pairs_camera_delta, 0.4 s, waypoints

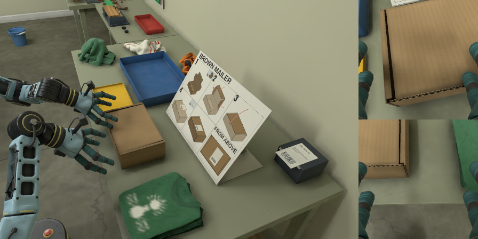R -231 97 806, 66 36 66, 38 60 -70, 104, tips 18 -60 131, 19 60 131, -19 61 131, -19 -60 131. L -254 -31 1003, 79 29 54, 21 69 -69, 104, tips 18 60 131, 19 -60 131, -19 -61 131, -19 60 131. Base. Camera 1579, 2 -77 -64

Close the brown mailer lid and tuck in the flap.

R: position x=+41 y=+2 z=-28 rotation rx=-6.8 ry=-3.4 rz=-11.1 grip=-25 thumb thumb_x=+0 thumb_y=+12 thumb_z=+0 index index_x=+0 index_y=-13 index_z=+0 middle middle_x=+0 middle_y=-13 middle_z=+0 ring ring_x=+0 ring_y=+12 ring_z=+0 | L: position x=-1 y=-22 z=-16 rotation rx=-0.4 ry=-0.5 rz=+0.1 grip=-10 thumb thumb_x=+0 thumb_y=-5 thumb_z=+0 index index_x=+0 index_y=+5 index_z=+0 middle middle_x=+0 middle_y=+6 middle_z=+0 ring ring_x=+0 ring_y=-5 ring_z=+0 | base forward=+0 left=+0 turn_left=+0.0
